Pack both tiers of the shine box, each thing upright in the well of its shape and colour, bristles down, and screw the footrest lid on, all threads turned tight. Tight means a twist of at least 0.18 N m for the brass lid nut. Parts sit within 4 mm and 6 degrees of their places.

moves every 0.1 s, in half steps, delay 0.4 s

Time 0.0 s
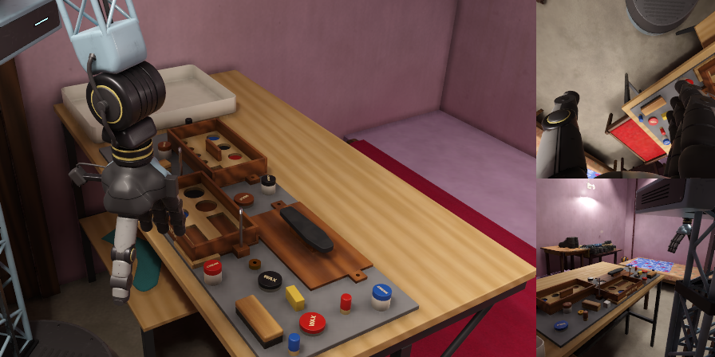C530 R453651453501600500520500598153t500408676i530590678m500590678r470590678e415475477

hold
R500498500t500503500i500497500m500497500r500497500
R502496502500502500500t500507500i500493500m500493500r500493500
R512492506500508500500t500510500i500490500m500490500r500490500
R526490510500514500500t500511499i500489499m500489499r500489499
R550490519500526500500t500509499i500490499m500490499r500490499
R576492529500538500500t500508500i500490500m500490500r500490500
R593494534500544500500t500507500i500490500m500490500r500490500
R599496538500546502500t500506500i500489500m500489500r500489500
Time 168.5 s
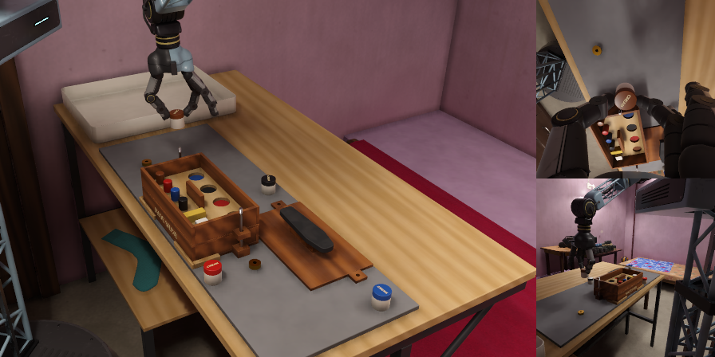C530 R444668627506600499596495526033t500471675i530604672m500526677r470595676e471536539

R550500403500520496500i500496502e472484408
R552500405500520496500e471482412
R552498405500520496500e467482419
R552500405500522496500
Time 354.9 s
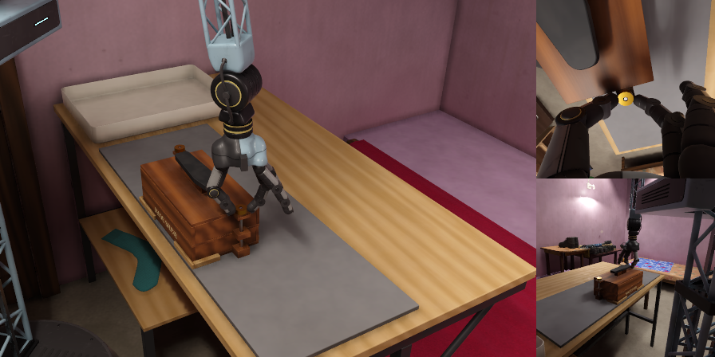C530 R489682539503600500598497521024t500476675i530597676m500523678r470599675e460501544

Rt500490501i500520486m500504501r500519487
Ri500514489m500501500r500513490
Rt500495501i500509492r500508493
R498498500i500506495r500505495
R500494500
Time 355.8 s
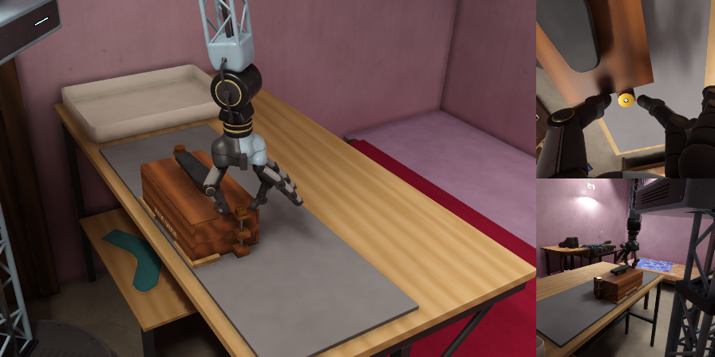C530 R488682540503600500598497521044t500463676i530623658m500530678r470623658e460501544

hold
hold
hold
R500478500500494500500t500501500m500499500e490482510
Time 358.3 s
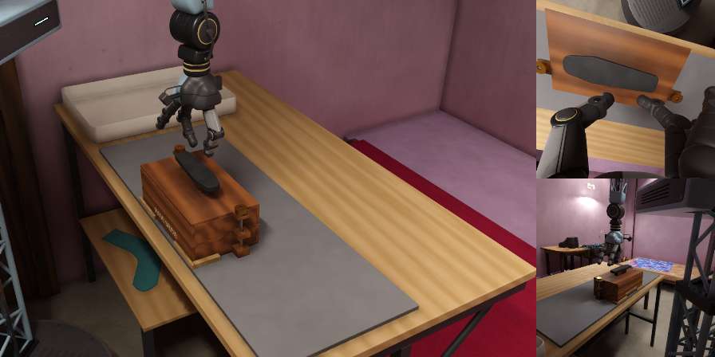C530 R462667584501600500428501570038t500468676i530624657m500529678r470624657e445483572

R467510555500426500500
R467514555500428500500
R471520549500432502500
R479524538500440502500
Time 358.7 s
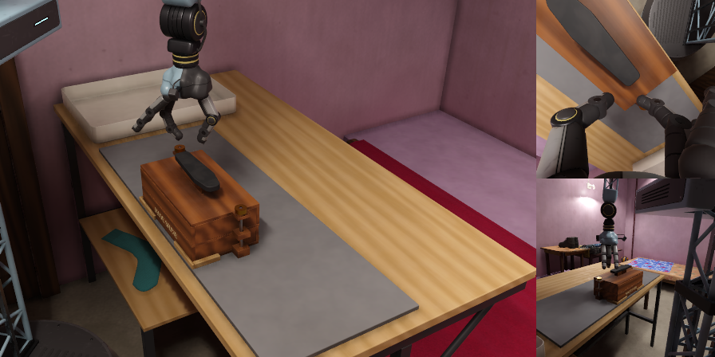C530 R454667597500600500402500519038t500468676i530624657m500529678r470624657e441483583

R486524524500456500500
R492522512500472500500
R496512504502486500500
hold
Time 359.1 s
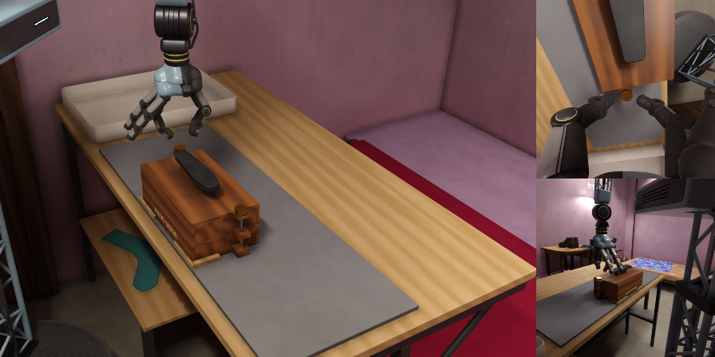C530 R447671608500600500406500465038t500468676i530624657m500529678r470624657e438486593

hold
hold
hold
hold
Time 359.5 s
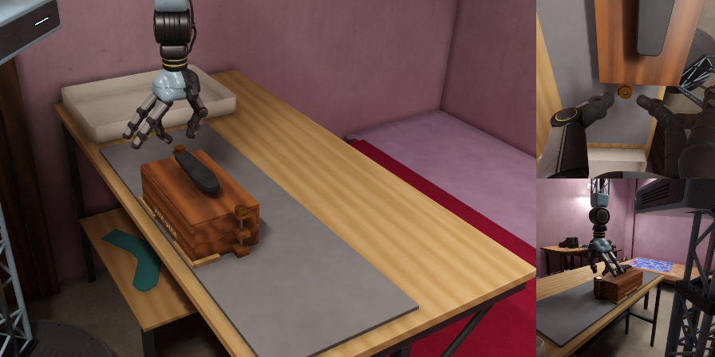C530 R446675610500600500415500448038t500468676i530624657m500529678r470624657e438490600

R500500500
hold
R500510502498500502500t500502500m500498500r500500501
R500528502498500504500t500505499i500496504m500493499r500497503e520528500
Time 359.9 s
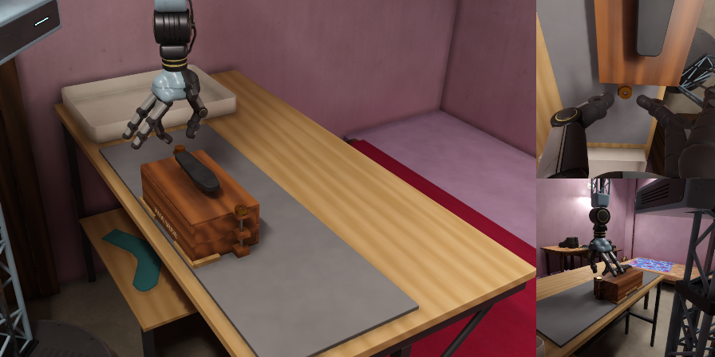C530 R446675610500600500414500448038t500468676i530624657m500529678r470624657e437490600

R502536502498500504500t500501500i500501500m500499500r500500501e518536512
R502532504m500501500e510532518
R500522500e502520518
Re498508510
Rr500502498
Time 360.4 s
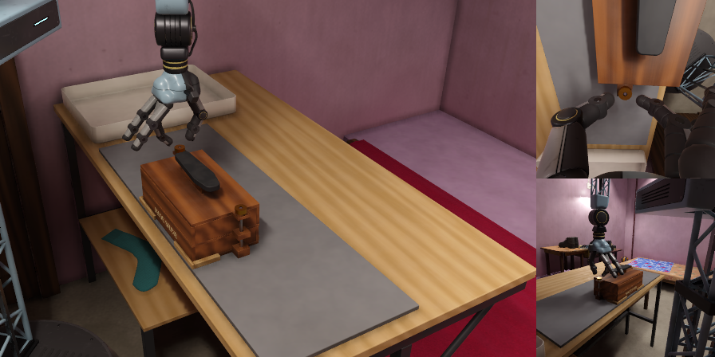C530 R446677610498600499414498448035t500470676i530624657m500527678r470624657e440493600

hold
hold
Rt500502500m500499500r500502498
Rt500505500m500496500
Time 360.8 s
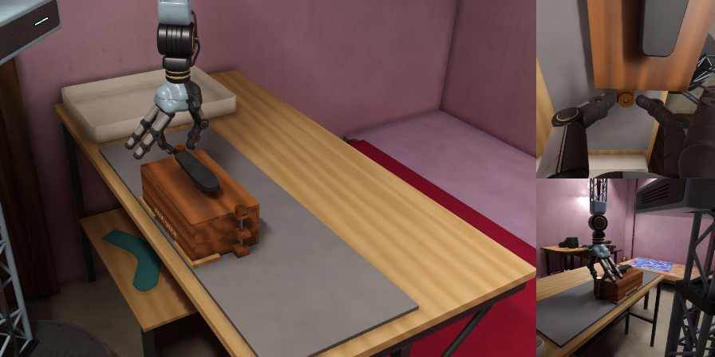C530 R446683611498600499414497448035t500470676i530623658m500528678r470623659e441498602

Rt500509500m500492500
Rt500505500m500490500
Rt500505500m500496500
Rt500501499
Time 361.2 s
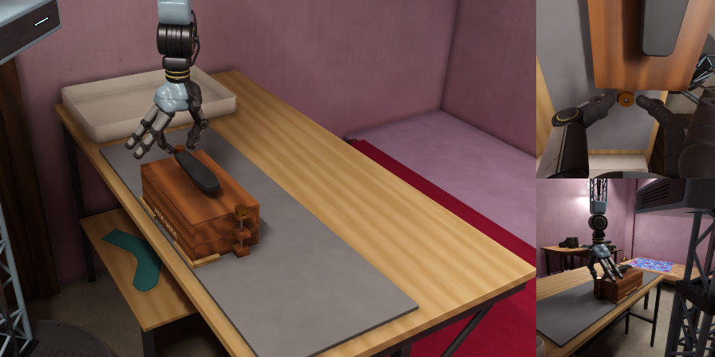C530 R446682611498600499414497448034t500470676i530623658m500528678r470622659e441498602

Rt500505498i500499500m500493497r500501499
Rt500508497i500495504m500487495r500497503
R500500500500508500500t500509497i500492507m500485495r500493506
R500500500500548500500t500509497i500492506r500491507
R500500500500592498500i500494504r500491507
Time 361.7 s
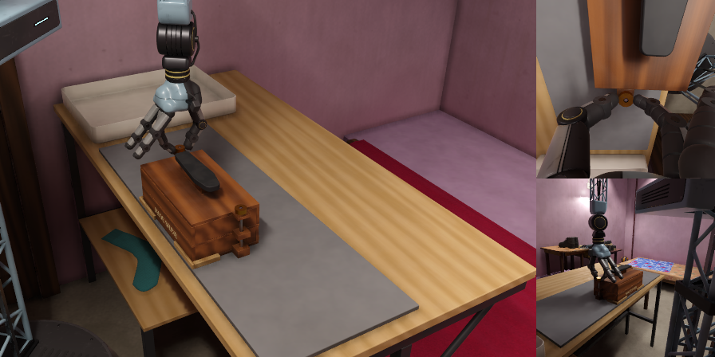C530 R446682611498600499414497448023t500476676i530623658m500523678r470622659e441498602

R498500500500610498500i500495503m500486495r500493505
R498500498500614500500i500494504r500495503
R500500496500614500500i500493505
R498500496500614500500i500493504r500497502
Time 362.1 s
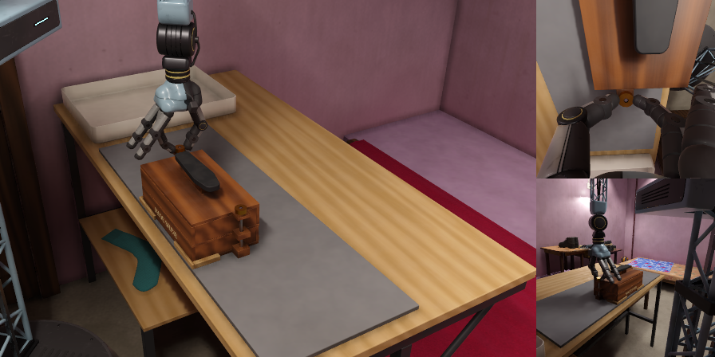C530 R446682611497600499407497462021t500478675i530614666m500522678r470616664e441498602

R496500496500614500500i500497502r500494503
R496500496500612502500i500501499
R496500498500612502500i500499500r500496502
R494500498500614500500i500499500r500495502
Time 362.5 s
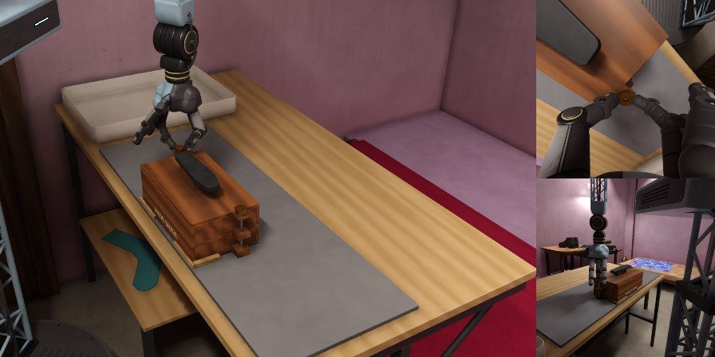C530 R446682611498600501411498546021t500477675i530607671m500522678r470608670e441498603

R494500500500614500500i500497501r500495503
R494500500500612500500i500496502
R496500500500612500500i500495502r500496502
R498500500500606500500i500495502r500498500
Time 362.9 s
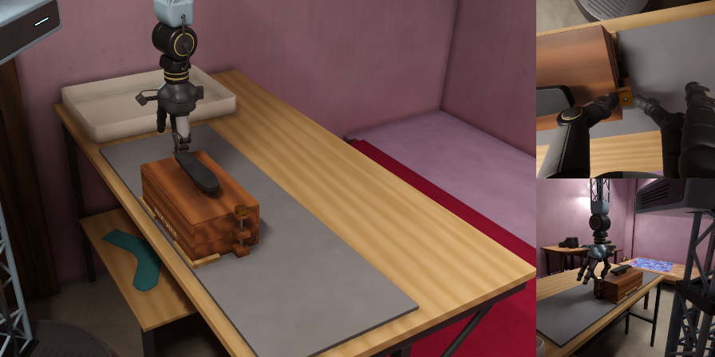C530 R447682611500600502467498594021t500477675i530604672m500521678r470602673e441498602

R500500500500566500500
Ri500497501r500499500
hold
R500500500502500500500
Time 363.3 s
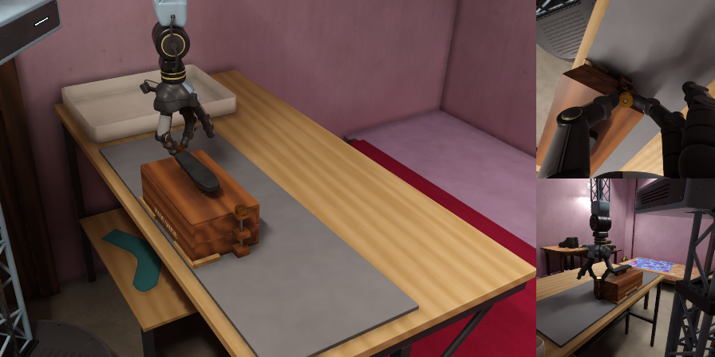C530 R446682610502600502551498586022t500477675i530600674m500522678r470598675e440498603

hold
R500500500500500500500
hold
hold
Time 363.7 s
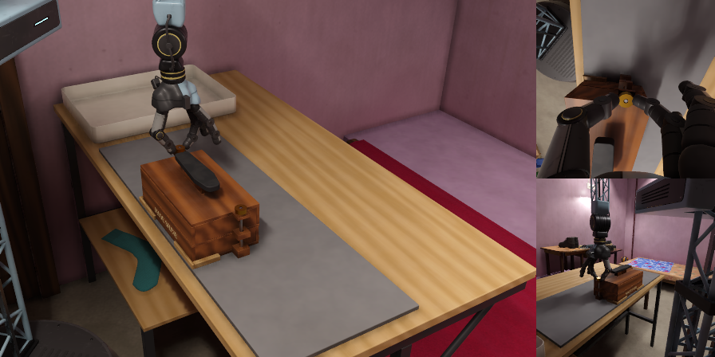C530 R446682610502600501581498559021t500477675i530595676m500521678r470596676e440498603

Rt500507498m500490497
Rt500502499m500496499
Rt500499500m500501500
hold
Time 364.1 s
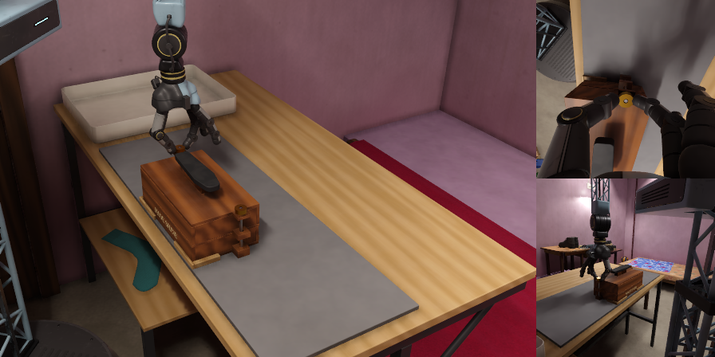C530 R446682610502600501581497559021t500477675i530595676m500521678r470595676e441498603

Rt500499500m500501500
Rt500499500m500501500
Rt500497500m500503500
Rt500492500i500510495m500507500r500510495
Rt500492500i500517491m500506500r500519489
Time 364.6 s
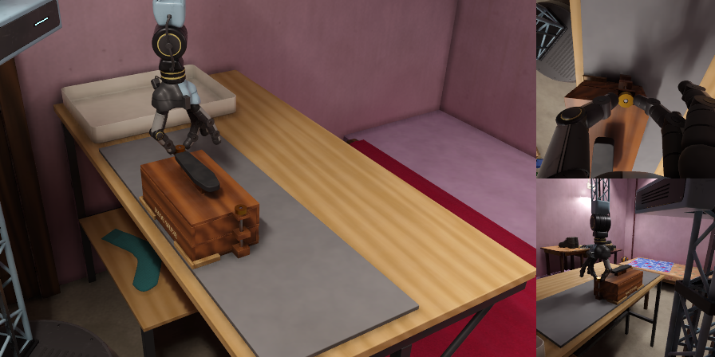C530 R446682610502600501581497559024t500476675i530595676m500523678r470595676e441498603

Rt500495500i500517491r500520488
Ri500516489r500518488
Ri500514489r500512491
R500500498500496500500i500511491r500509493
R500498500500474500500
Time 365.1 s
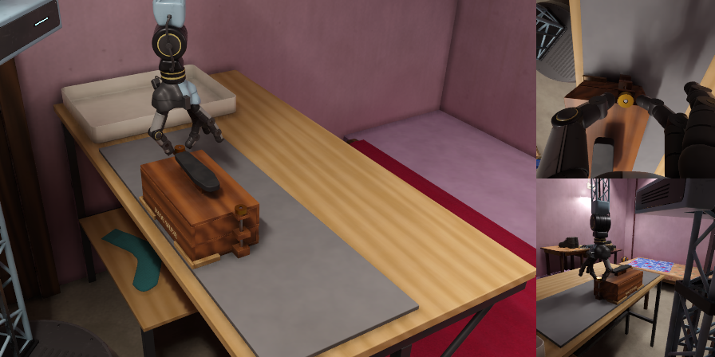C530 R446682610502600501581497559037t500469676i530606670m500529678r470607670e441498603

R500496500500452500500i500504497
R500498500500444500500
R500502498500446500500
R500506498500466500500
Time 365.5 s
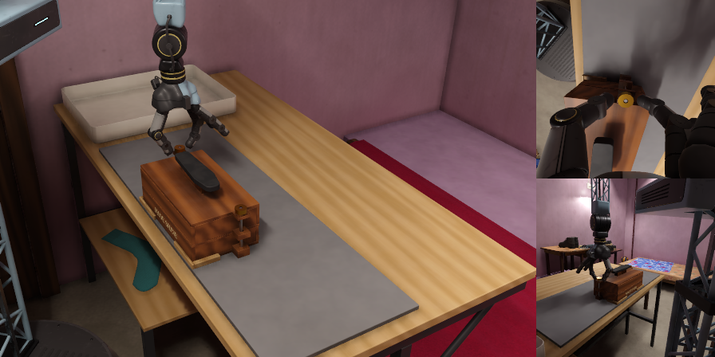C530 R446682610502600501578497562039t500468676i530622659m500530678r470623658e441498603

R500508498
hold
hold
R502506500t500498501
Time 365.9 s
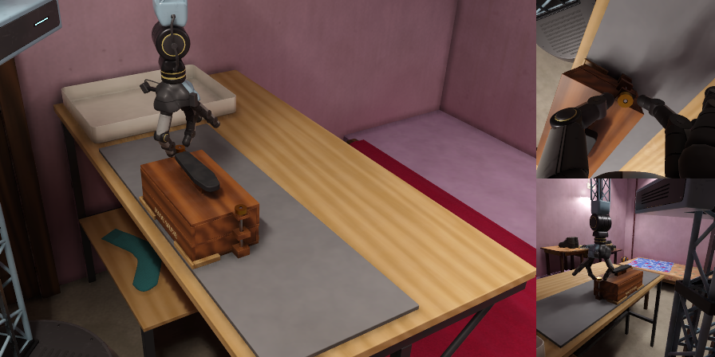C530 R446682611502600502551497586039t500468676i530625657m500530678r470624657e441498603

R502506500502500500500
hold
hold
R504506498t500498502
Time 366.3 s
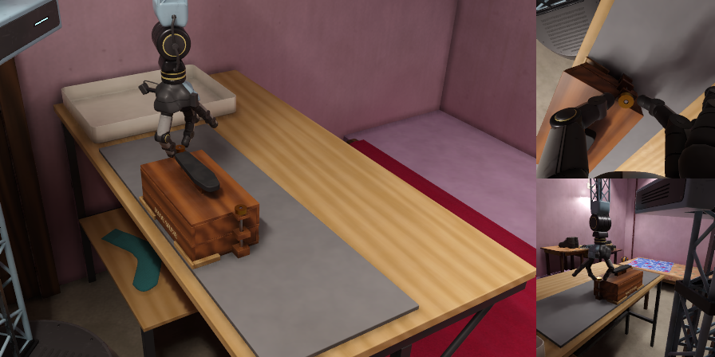C530 R445683610501600502546498589038t500469675i530625657m500530678r470624657e440498604

Rt500497502
R506506498
hold
hold
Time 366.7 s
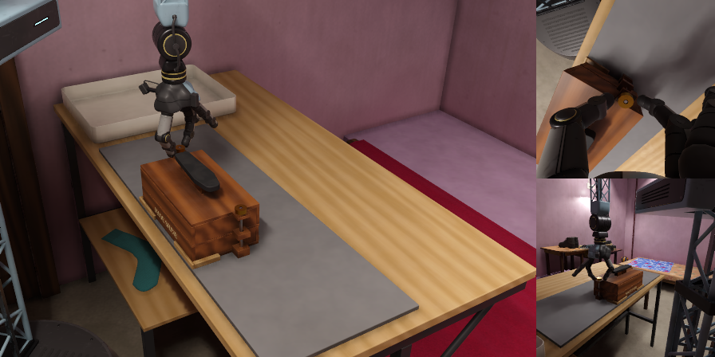C530 R446683610501600502546498589038t500469675i530625657m500530678r470624657e441498603

hold
Rt500503500m500497500
Rt500505500m500495500
hold
Rt500505500m500495500
Rt500505500m500495500
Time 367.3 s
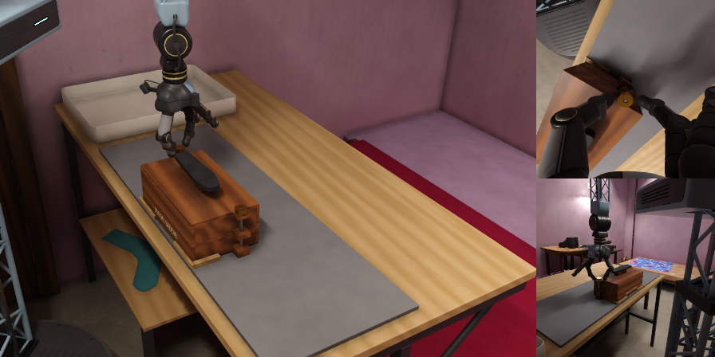C530 R446682611501600501546498589039t500468676i530625657m500530678r470624657e441498603

Rt500505500m500495500
Rt500505500m500501500
Rt500506500m500501500
hold
Rt500506500
Rt500506500
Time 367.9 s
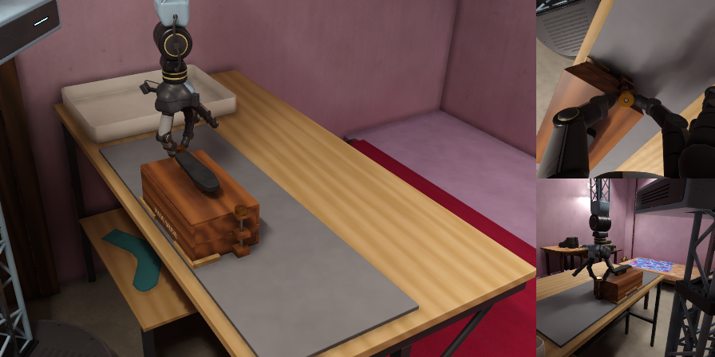C530 R446682610501600501546499589030t500471676i530625657m500524679r470624657e441498603

Rt500506499
Rt500507499
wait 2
Rt500508497i500497502m500487496r500498501
Rt500516494i500493506m500475490r500495504
Rt500522490i500493506m500466484r500493506
R500506502502514498500i500492506m500468485r500492506
R500506502502534498500t500521491i500492506r500492506
R500506504502548500500i500492506m500469486r500492506
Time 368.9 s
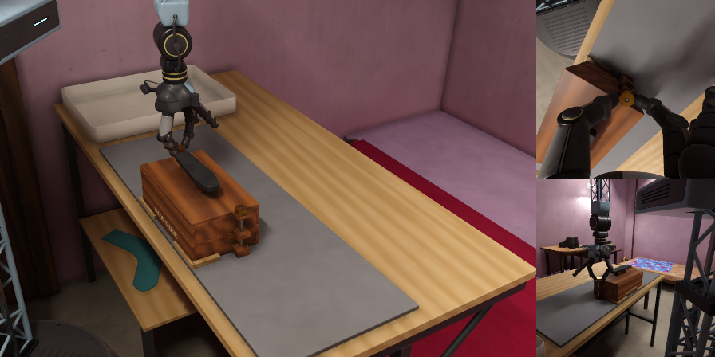C530 R446682610501600501546499589026t500476676i530625657m500525679r470624657e440498603

R498506504502554500500t500520492i500492505r500492505
R498504504502554498500i500492505m500470487r500492505
R500504502502554498500i500492505r500492505
R500504502502556500500i500492505r500492505
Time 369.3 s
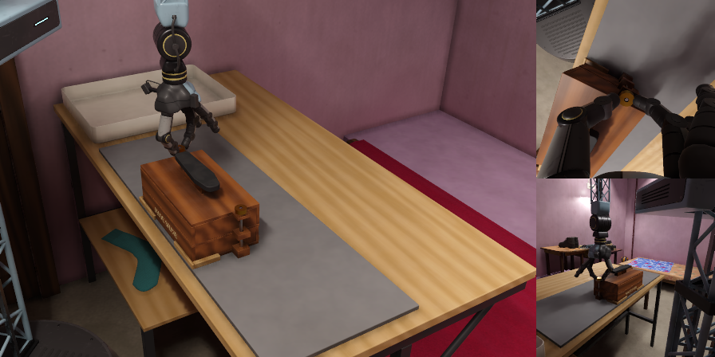C530 R446683610502600501556498583020t500479675i530615665m500522677r470615665e440498603

R500504502500556500500i500492504r500492505
R502502502500542500500
R500502502500522500500i500496502
Ri500496502
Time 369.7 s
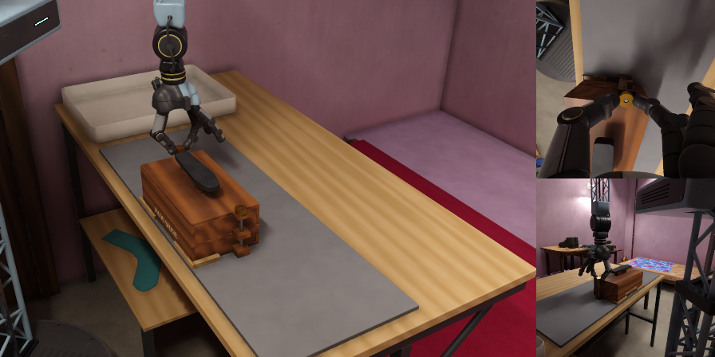C530 R446683610502600501581497559020t500479675i530607670m500521677r470607670e441498603

hold
hold
Rt500511497i500500499m500484495
Rt500499500i500502499m500499500
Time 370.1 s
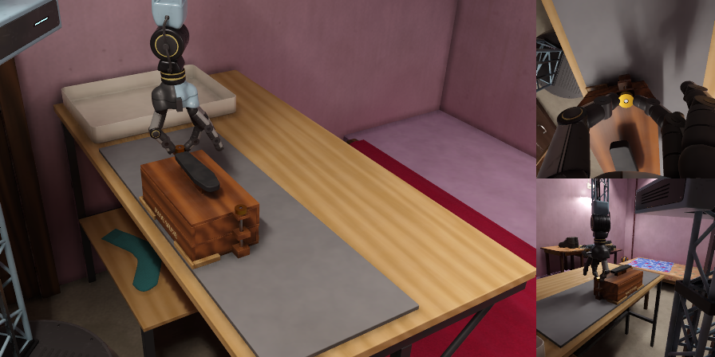C530 R446683610503600501596497529020t500478675i530598675m500521677r470598675e441498603

Rm500501500
hold
Rt500500499
Rt500500499m500501500
Rt500495500i500502499m500504500r500502499
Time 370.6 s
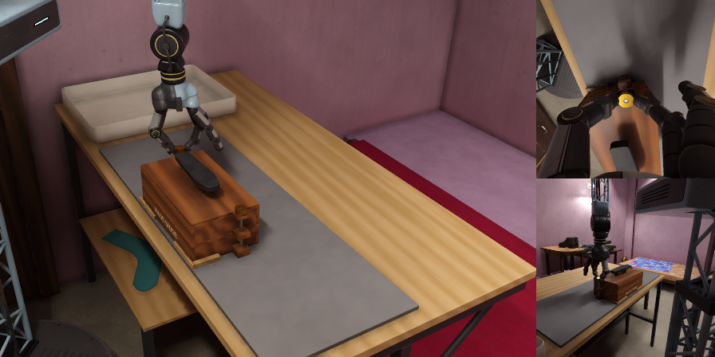C530 R446683610503600500596497529023t500477676i530596676m500522677r470598675e441498603

Rt500492500i500514492m500508500r500514492
Rt500491500i500519489r500516491
R500500500t500495501i500519488m500503501r500514491
Ri500515489r500508494
Ri500510492r500505496
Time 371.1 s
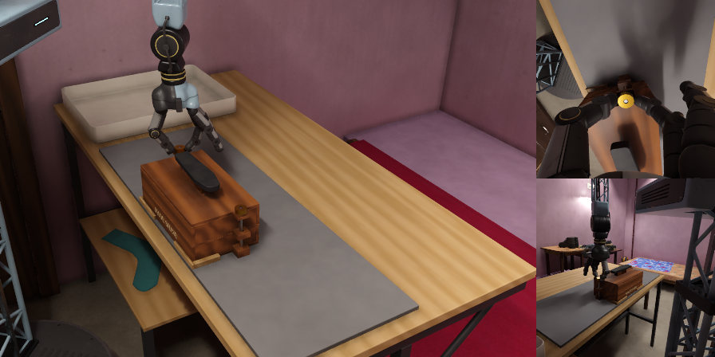C530 R446683610503600500596497528026t500475675i530597675m500524677r470598675e441499603

R500496500r500505496
R500492500t500501500i500503497r500505496
R500490498r500505496
Ri500501499r500505496
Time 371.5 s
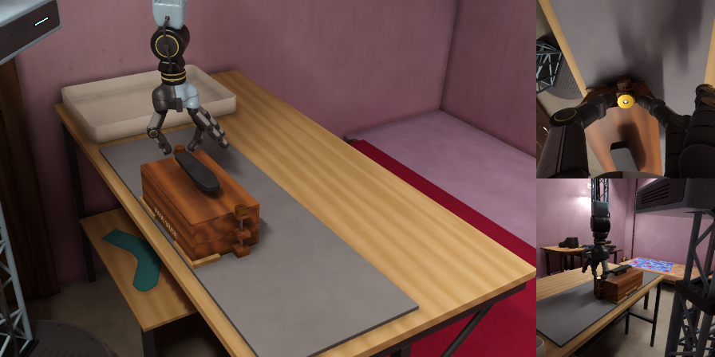C530 R446683610503600500596497528040t500467676i530618663m500531678r470613667e441499603

Rr500505496
Rr500505496
Rr500505496
Rr500505495
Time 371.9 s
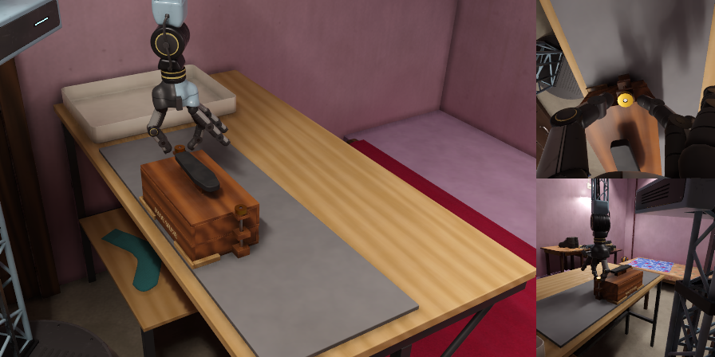C530 R446682610503600500596497528039t500467676i530623658m500530678r470616665e440497603

R500500500
Rr500504496
hold
R500500500500476500500
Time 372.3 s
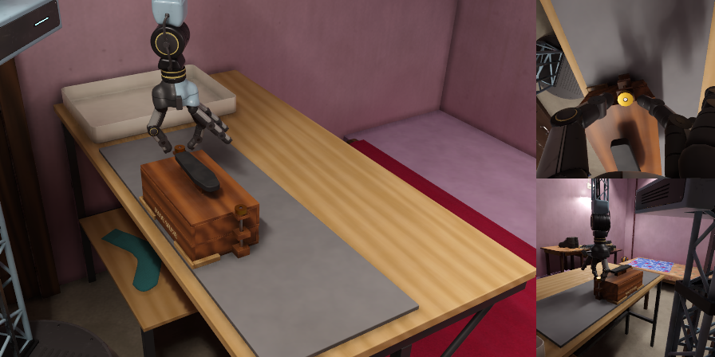C530 R446682610503600500596497528039t500468676i530625657m500530678r470620661e440497603

R500498498500434500500
R500498496502404500500
R500502496502396500500r500505496
R500506498500420500500
R498508500500462500500
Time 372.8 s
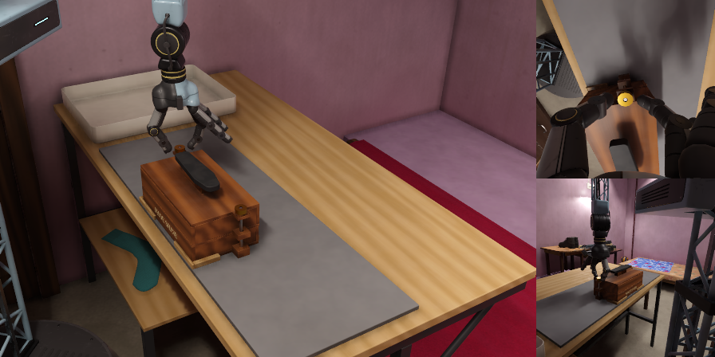C530 R446682610503600501594497535039t500468676i530625657m500530678r470621660e440497603

R500508500r500501499
hold
Rt500499500
hold
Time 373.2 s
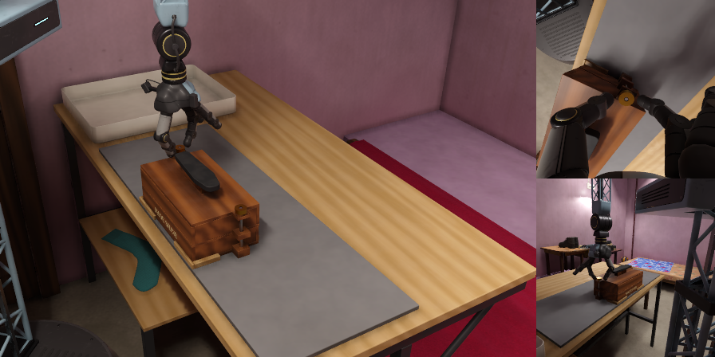C530 R446682610501600503550497587039t500468676i530625657m500530678r470624658e441498602

R502506500
hold
Rt500499501
hold
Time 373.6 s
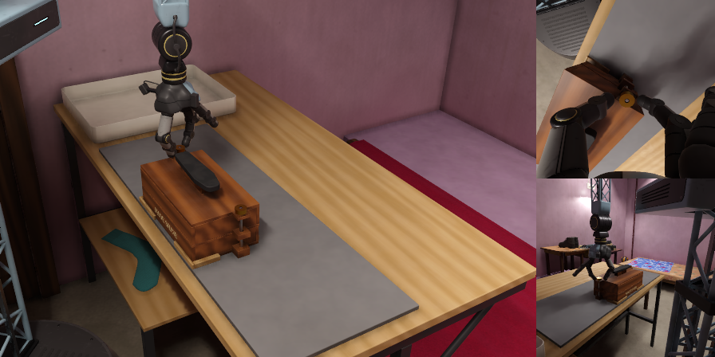C530 R446682610501600502546498589038t500468676i530625657m500530678r470625656e441498603

hold
Rt500502501m500496500
Rt500504501m500495500
Rm500494500
Rt500505500m500494500
Rt500505500m500499500
Rt500506500
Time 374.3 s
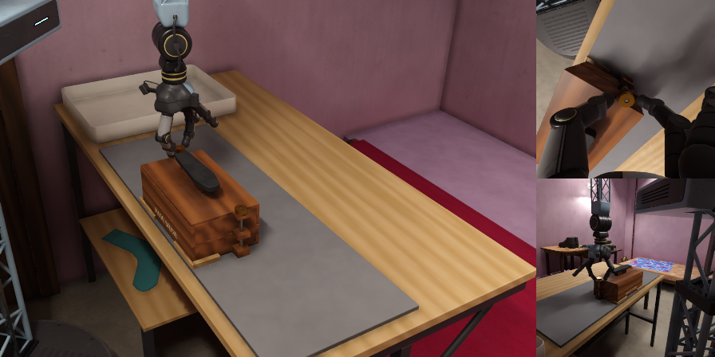C530 R446682610501600502546498589037t500468676i530625657m500528678r470625656e441498603

hold
Rt500506499
Rt500506499
Rt500506499
hold
Rt500505500
Rt500505500
Rt500505500
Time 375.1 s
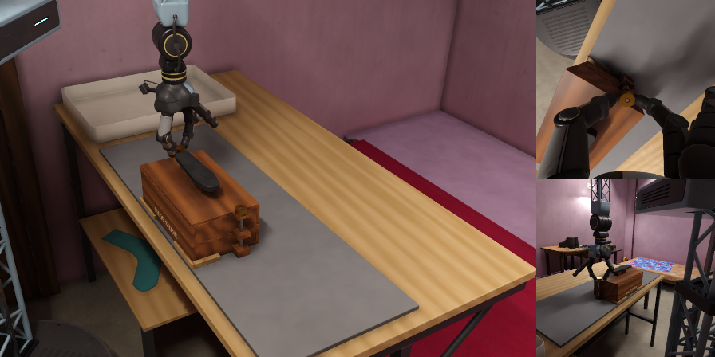C530 R446682610501600502546498589030t500473676i530625657m500526679r470625656e441498603

Rt500505500
Rt500505500
Rt500506500
hold
Rt500506499
Rt500503499
Rt500509497i500497503m500486496r500497503
Rt500516494i500493506m500474490r500493506
Rt500523490i500493506m500465484r500493506
Ri500492506m500467485r500492506
R502506502502514500500i500492506r500492506
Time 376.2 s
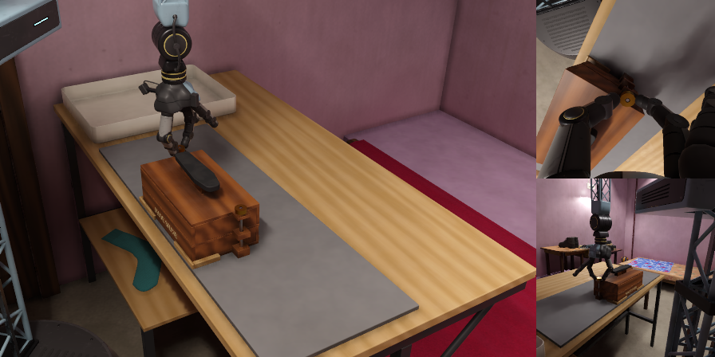C530 R446682610501600502546498589025t500478676i530625657m500526679r470625656e441498603

R502506504502536500500i500492506r500492506
R502508504502552498500i500492505r500492505
R502508504502556498500i500492505r500492505
R500508506502556500500i500492505r500492505
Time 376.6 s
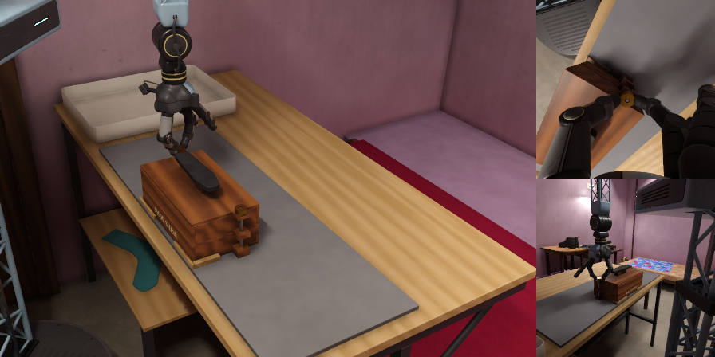C530 R446683610501600502545498589020t500480675i530618663m500523678r470618663e441498603

R498506508502556500500i500492505r500492505
R498506510502556500500i500493504r500492505
R498506508502558500500
R500504504500544500500
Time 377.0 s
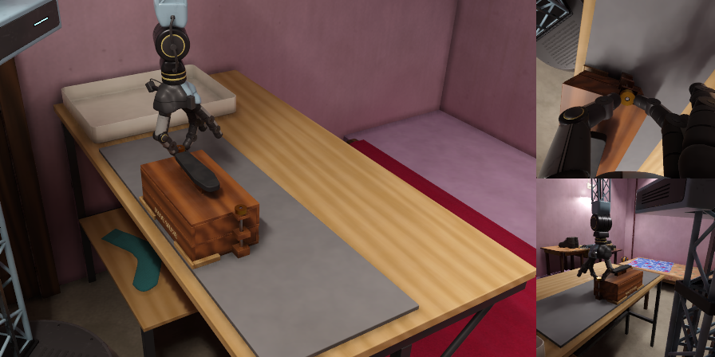C530 R446683609502600501571498571020t500480675i530608670m500523678r470608669e441498603

R500504504500522500500
Ri500498501r500500499
R502504502
hold
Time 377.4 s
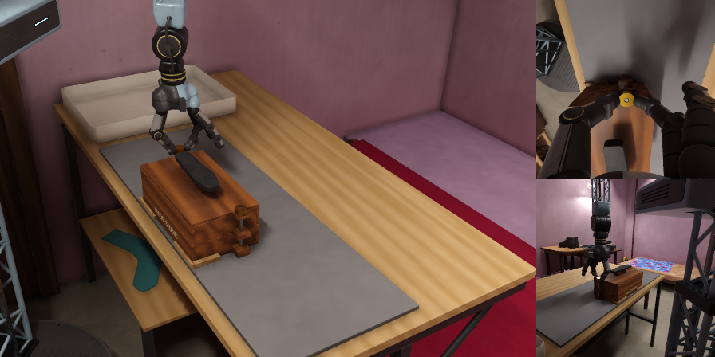C530 R446683610502600501593497537020t500479675i530600675m500522677r470600675e442498602

Rt500512496m500484495r500501500
Rt500501500i500501499m500499500r500500501
Rt500499500m500501500
hold
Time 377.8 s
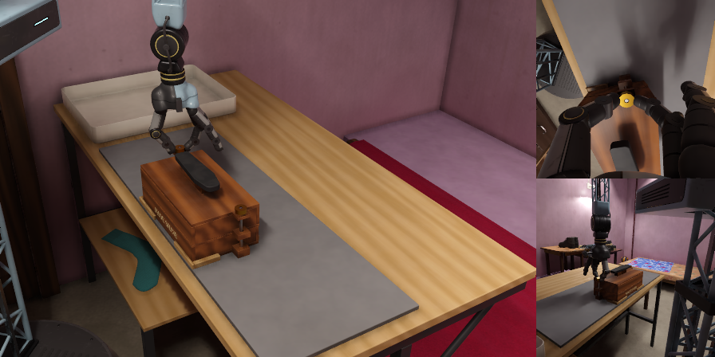C530 R446683610503600501595497530020t500479676i530598675m500522677r470598675e442498602

Rt500500499i500501500
Rt500500499m500501500
Rt500496499i500502499m500505500r500501499
Rt500490499i500513492m500509500r500512492
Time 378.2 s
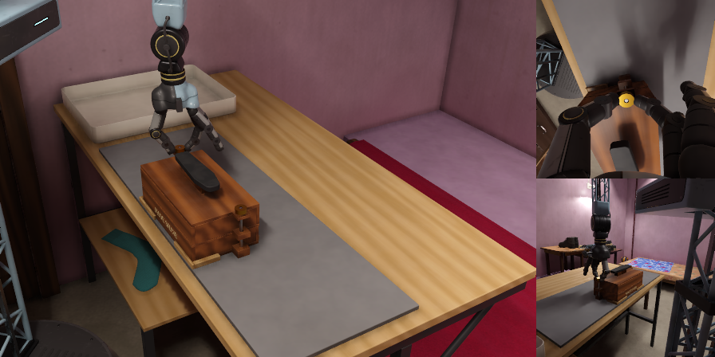C530 R446683610503600501595497530022t500478676i530598675m500523677r470599675e442499602

Rt500489500i500519488m500507501r500519488
Rt500493500i500519487m500503501r500520487
Rt500498500i500513490r500515489
Rt500501500m500498500r500508493
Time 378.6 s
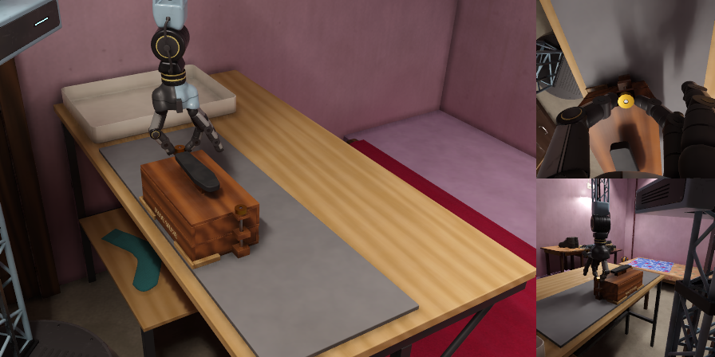C530 R446684610502600501596497528027t500475676i530599675m500525677r470598676e442499602

R500496500i500505496r500505495
R500490500m500499500r500505496
R498490498i500505496r500503497
R498496498
